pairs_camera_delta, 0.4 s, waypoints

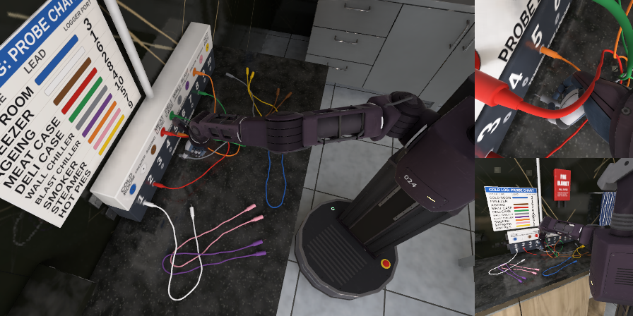R -178 1 987, -53 76 37, 24 -29 93, 2, tips 15 28 91, 16 47 92, 6 38 53, -9 36 47, -18 35 43. Base. Camera 903, -3 -50 -87

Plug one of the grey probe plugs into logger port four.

position x=-2 y=-3 z=+1 rotation rx=+0.1 ry=+0.3 rz=+1.0 grip=-2 thumb thumb_x=+1 thumb_y=+7 thumb_z=-3 index index_x=+1 index_y=-6 index_z=-3 ring ring_x=+0 ring_y=+0 ring_z=+0 little little_x=+0 little_y=+0 little_z=+0 | base forward=+0 left=+0 turn_left=+0.0
